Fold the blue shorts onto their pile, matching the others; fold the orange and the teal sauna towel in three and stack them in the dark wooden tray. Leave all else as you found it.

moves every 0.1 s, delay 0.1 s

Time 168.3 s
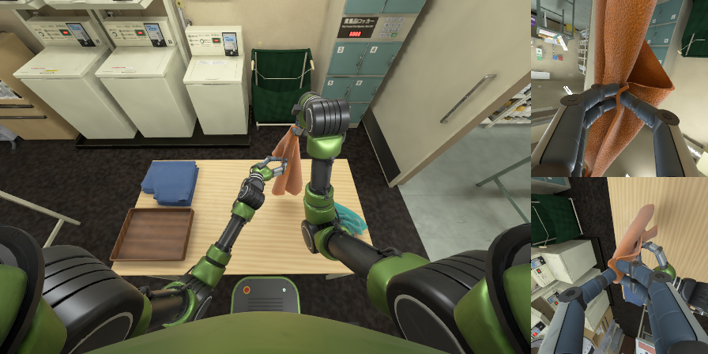C558 R532613369491591541497541409000t500489645i512503646m488505647e546645287 L522664373577517561437510577000t500508643i512491645m488490646e449658246 E500557

L483496493500509500500
L483495494500510500500
L483494495500510500500
L483493495501511500500
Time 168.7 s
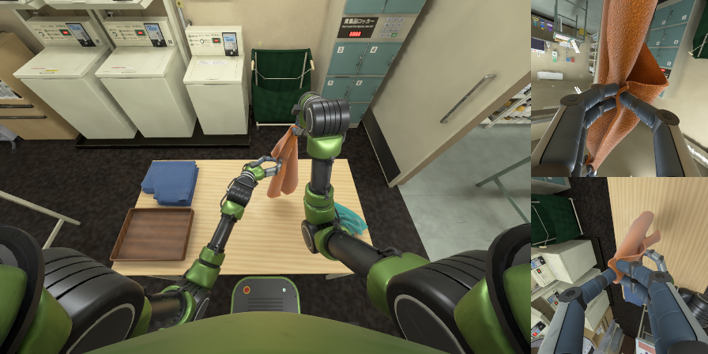C558 R532613369491591541497541409000t500489645i512503646m488505647e546645287 L516662371583518553445510583000t500508643i512491645m488490646e448658243 E500557

L483493495501511500500
L483492495501511499500
L485492496500510499500
L487493497500509500500
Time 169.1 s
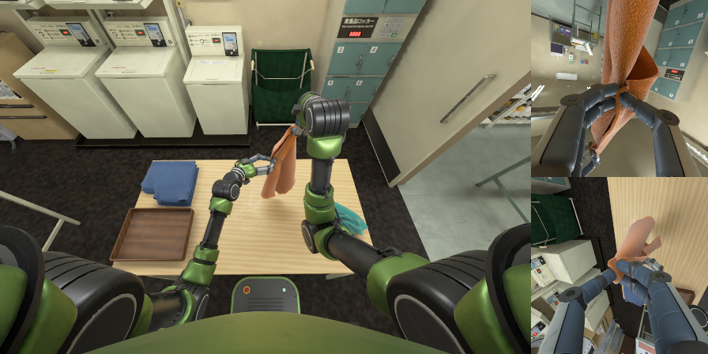C558 R532613369491591541497541409000t500489645i512503646m488505647e546645287 L510660370589517542456510589000t500508643i512491645m488490646e448658244 E500557

L490494497500507500500
L493495497501505500500
L496497498501503500500
L499499498
